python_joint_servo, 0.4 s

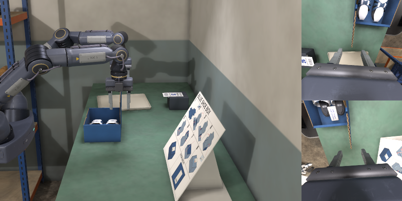R joints 2 47 24 51 -37 90 -72, 609 -192 1002, 0 0 -100, 100 -1 0, 60. L joints 8 48 35 50 -44 93 -72, 610 217 1002, 0 0 -100, -100 0 0, 60. Torso joints 461. Base. Camera 641 -1709 1517, 6 95 -31, 100 -6 0
right.servo_j([0.031, 0.829, 0.422, 0.888, -0.641, 1.578, -1.256])
right.gripper.move(0.060)
left.servo_j([0.142, 0.845, 0.602, 0.881, -0.773, 1.622, -1.259])
left.gripper.move(0.060)
torso.move(0.461)
base.move(0.000, 0.000, 0.000)

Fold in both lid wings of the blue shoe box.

right.servo_j([-0.035, 0.858, 0.417, 0.916, -0.644, 1.542, -1.164])
right.gripper.move(0.012)
left.servo_j([0.078, 0.887, 0.623, 0.901, -0.797, 1.599, -1.174])
left.gripper.move(0.018)
